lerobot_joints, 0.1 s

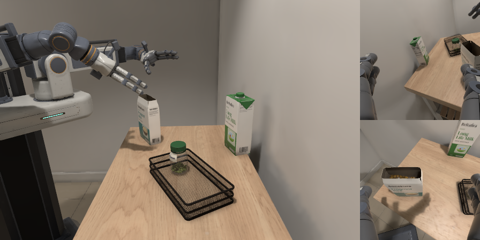R joints -45 103 18 27 -60 54, 395 316 1118, 18 74 -65, 97 -23 1, 126, tips 0 -84 140, 12 83 141, -12 83 141. L joints 96 91 31 82 -105 -26, 244 581 1148, 98 -16 -14, -20 -89 -41, 126, tips 0 75 145, 12 -74 147, -12 -74 147. Torso joints 668. Camera 1092 -143 1292, -67 65 -35, 70 71 -3
{"right_j1.pos": -45.4, "right_j2.pos": 102.9, "right_j3.pos": 18.2, "right_j4.pos": 26.6, "right_j5.pos": -60.2, "right_j6.pos": 54.2, "right_grip.pos": 100, "right_thumb_x.pos": 0.0, "right_thumb_y.pos": -84.4, "right_thumb_z.pos": 140.0, "right_index_x.pos": 11.5, "right_index_y.pos": 83.4, "right_index_z.pos": 141.0, "right_middle_x.pos": -11.5, "right_middle_y.pos": 83.4, "right_middle_z.pos": 141.0, "left_j1.pos": 95.7, "left_j2.pos": 90.5, "left_j3.pos": 31.1, "left_j4.pos": 82.0, "left_j5.pos": -105.0, "left_j6.pos": -26.3, "left_grip.pos": 100, "left_thumb_x.pos": 0.0, "left_thumb_y.pos": 75.2, "left_thumb_z.pos": 145.4, "left_index_x.pos": 11.5, "left_index_y.pos": -74.1, "left_index_z.pos": 146.5, "left_middle_x.pos": -11.5, "left_middle_y.pos": -74.1, "left_middle_z.pos": 146.5, "t1.pos": 668.4}

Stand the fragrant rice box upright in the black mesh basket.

{"right_j1.pos": -52.0, "right_j2.pos": 102.3, "right_j3.pos": 29.8, "right_j4.pos": 18.6, "right_j5.pos": -59.9, "right_j6.pos": 64.5, "right_grip.pos": 100, "right_thumb_x.pos": 0.0, "right_thumb_y.pos": -84.1, "right_thumb_z.pos": 139.6, "right_index_x.pos": 11.5, "right_index_y.pos": 83.1, "right_index_z.pos": 140.7, "right_middle_x.pos": -11.5, "right_middle_y.pos": 83.1, "right_middle_z.pos": 140.7, "left_j1.pos": 95.7, "left_j2.pos": 90.5, "left_j3.pos": 31.2, "left_j4.pos": 82.1, "left_j5.pos": -105.0, "left_j6.pos": -26.3, "left_grip.pos": 100, "left_thumb_x.pos": 0.0, "left_thumb_y.pos": 75.2, "left_thumb_z.pos": 145.4, "left_index_x.pos": 11.5, "left_index_y.pos": -74.1, "left_index_z.pos": 146.5, "left_middle_x.pos": -11.5, "left_middle_y.pos": -74.1, "left_middle_z.pos": 146.5, "t1.pos": 668.3}
